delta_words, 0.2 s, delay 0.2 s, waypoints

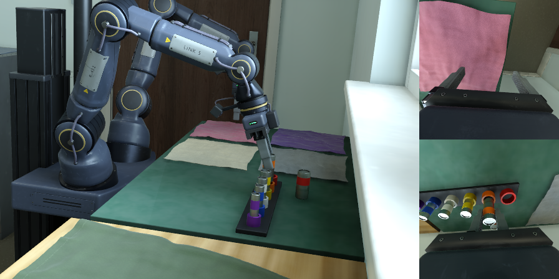R 157 348 1176, 33 94 -8, 22 0 98, 26. L 128 376 1858, 0 100 0, 22 0 98, 110. Base. Camera 1206, 2 25 97, 100 -6 0

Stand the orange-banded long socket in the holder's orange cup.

R left 1 down 7 tipaway 0 close 11 L right 0 tipaway 0 B500500500
